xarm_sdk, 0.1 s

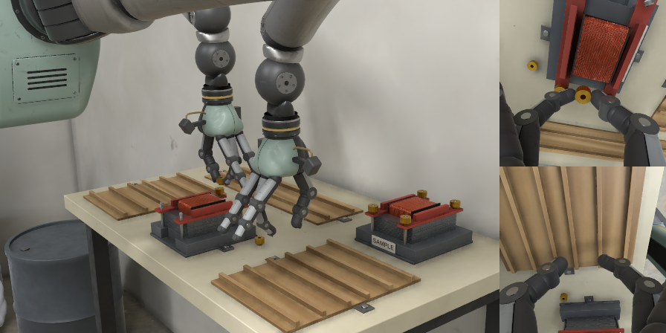R 361 -284 101, 1 1 -100, -100 -1 -1, 34, tips 0 -27 145, 23 102 129, 0 25 146, -23 101 131. L 401 -25 115, 1 0 -100, -17 99 0, 14, tips 0 17 145, 23 -94 136, 0 -15 146, -23 -92 138. Base. Camera -221 -1081 470, 53 81 -27, 83 -55 -3
right.set_servo_cartesian([361.4, -284.2, 101.4, -179.3, 0.4, -89.6])
right.set_gripper_position(228)
right.move_thumb(0.0, -26.6, 144.8)
right.move_index(23.0, 102.2, 129.2)
right.move_middle(0.0, 24.9, 146.3)
right.move_ring(-23.0, 100.6, 131.0)
left.set_servo_cartesian([401.1, -25.0, 115.0, 180.0, 0.5, -170.5])
left.set_gripper_position(96)
left.move_thumb(0.0, 17.1, 144.7)
left.move_index(23.0, -94.2, 136.3)
left.move_middle(0.0, -14.9, 146.4)
left.move_ring(-23.0, -91.8, 138.0)
base.move(0.0, 0.0, 0.0)

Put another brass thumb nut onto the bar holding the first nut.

right.set_servo_cartesian([361.4, -284.4, 101.2, -179.3, 0.3, -89.4])
right.set_gripper_position(229)
right.move_thumb(0.0, -25.9, 144.5)
right.move_middle(0.0, 24.6, 146.3)
right.move_ring(-23.0, 103.4, 128.2)
left.set_servo_cartesian([344.6, -40.1, 114.2, 179.9, 0.2, -159.7])
left.set_gripper_position(0)
left.move_thumb(0.0, 11.5, 142.9)
left.move_index(23.0, -94.3, 136.4)
left.move_middle(0.0, -5.8, 143.2)
left.move_ring(-23.0, -96.5, 133.9)
base.move(0.1, 0.0, 0.0)
